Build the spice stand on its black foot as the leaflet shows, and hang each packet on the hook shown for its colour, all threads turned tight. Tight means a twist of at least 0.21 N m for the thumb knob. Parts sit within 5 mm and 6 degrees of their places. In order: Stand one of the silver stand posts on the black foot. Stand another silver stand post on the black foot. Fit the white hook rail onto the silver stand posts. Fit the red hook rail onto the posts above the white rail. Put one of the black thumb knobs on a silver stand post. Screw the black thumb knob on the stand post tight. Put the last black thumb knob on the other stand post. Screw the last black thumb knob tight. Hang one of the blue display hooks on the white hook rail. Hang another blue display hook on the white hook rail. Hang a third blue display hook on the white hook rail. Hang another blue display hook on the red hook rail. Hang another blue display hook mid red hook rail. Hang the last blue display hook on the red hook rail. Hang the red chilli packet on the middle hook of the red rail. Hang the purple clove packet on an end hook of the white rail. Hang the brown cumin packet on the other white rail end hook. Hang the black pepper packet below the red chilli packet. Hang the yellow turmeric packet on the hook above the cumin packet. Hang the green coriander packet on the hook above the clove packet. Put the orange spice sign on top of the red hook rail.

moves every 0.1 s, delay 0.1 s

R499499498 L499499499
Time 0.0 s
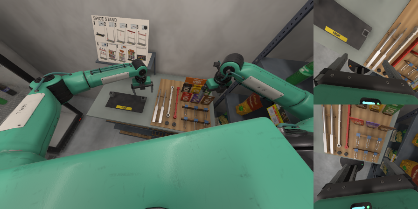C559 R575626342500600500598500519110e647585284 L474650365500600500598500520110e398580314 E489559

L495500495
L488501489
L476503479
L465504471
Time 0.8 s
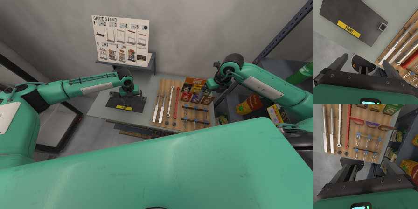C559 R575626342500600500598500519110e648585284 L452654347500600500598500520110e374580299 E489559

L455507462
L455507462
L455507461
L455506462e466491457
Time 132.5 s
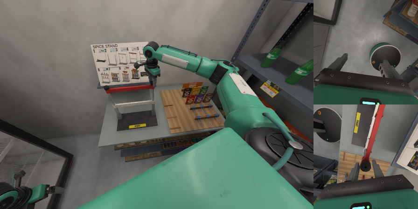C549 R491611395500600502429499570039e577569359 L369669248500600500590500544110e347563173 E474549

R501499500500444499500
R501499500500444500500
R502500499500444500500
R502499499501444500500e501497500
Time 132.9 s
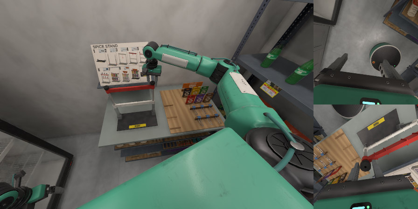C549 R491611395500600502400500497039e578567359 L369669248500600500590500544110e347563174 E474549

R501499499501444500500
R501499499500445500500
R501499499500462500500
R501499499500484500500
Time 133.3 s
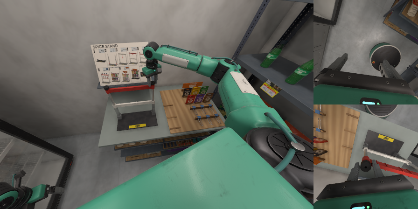C549 R491611395500600502431501428039e578567359 L369669248500600500590500544110e347563174 E474549

hold
R502499499500500500461
hold
hold
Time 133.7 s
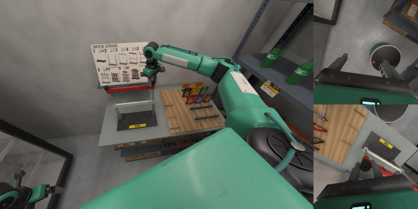C549 R491611395500600502436501423031e578567359 L369669248500600500590500544110e347563174 E474549

hold
R501499499500501500500
R501499499500518500500e497498501
R501499499500540500500
R502499499500553500500
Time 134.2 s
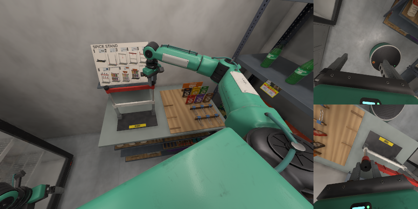C549 R491611395500600502418501443031e578566359 L369669248500600500590500544110e347563173 E474549

R502499499500556501500
R502499499500556501500e499502500
R501499499500557501500
R501499499500557501500
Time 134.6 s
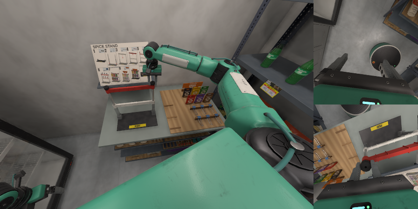C549 R491611394500600502402500520031e578567359 L369669248500600500590500544110e347563173 E474549

R501499499500556501500
R501499500500556501500e498504500
R501499500500557501500
R501499499500557501500
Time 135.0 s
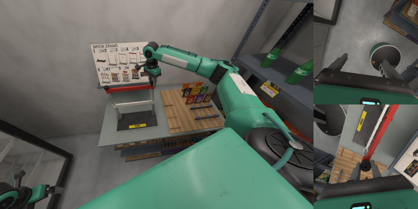C549 R491611395501600501447499585031e577569359 L369669248500600500590500544110e347563173 E474549

R501499499501557501500e498503500
R500499499501557501500
R501499500500556501500
R501499500500556501500
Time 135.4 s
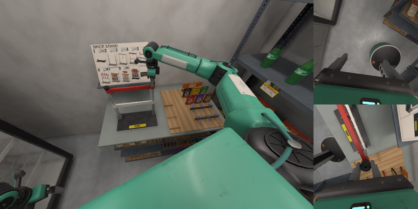C549 R491611394500600501515499599031e577570358 L369669248500600500590500544110e347563174 E474549

R501499499500557501500e499503500
R501499499501557501500
R501499499500557501500
R501499499500556501500
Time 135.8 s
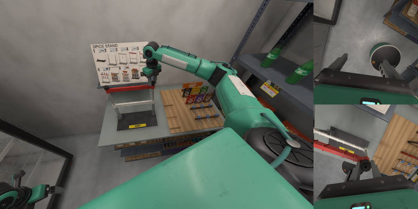C549 R491611395500600501588500548031e577573358 L369669248500600500590500544110e347563173 E474549

R501499499500556501500
R501499500500557501500e497504500
R501499500500557501500
R501499499500557502500
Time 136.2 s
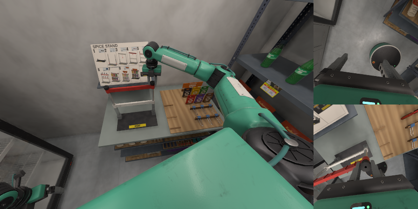C549 R491611395500600501595500469031e576575358 L369669248500600500590500544110e347563173 E474549

R501499499501556502500
R501499500501556501500e499504499
R501499500501556501500
R501499500501557501500
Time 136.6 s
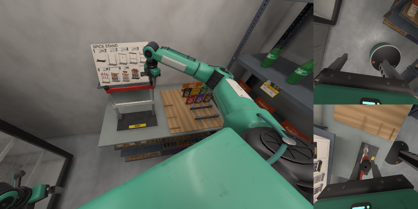C549 R491611395500600501553501415031e575577358 L369669248500600500590500544110e347563173 E474549

R501499500501556501500
R501499500501539501500
R501499499501517501500
hold
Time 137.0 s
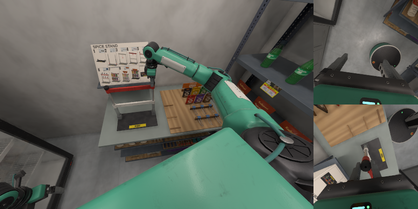C549 R491611395500600501490501400031e574580357 L369669248500600500590500544110e347563174 E474549

hold
R502499500501500500510
R502499500501500500508
hold
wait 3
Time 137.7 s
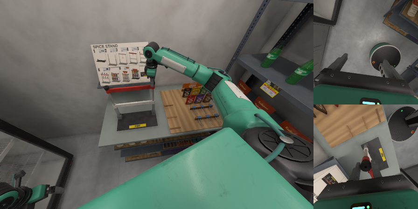C549 R491611395500600502490502401039e575580357 L369669248500600500590500544110e347563174 E474549

R501500499500498500500
R501500499500482500500e501495501
R501499499500460500500
R501498499500447500500
